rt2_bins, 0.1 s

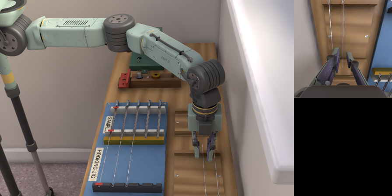R 784 -384 34, 0 0 -100, -99 11 0, 20. Camera 645 -1151 785, 0 81 -59, 100 -4 -6

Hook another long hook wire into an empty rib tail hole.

0 128 127 124 128 128 128 213
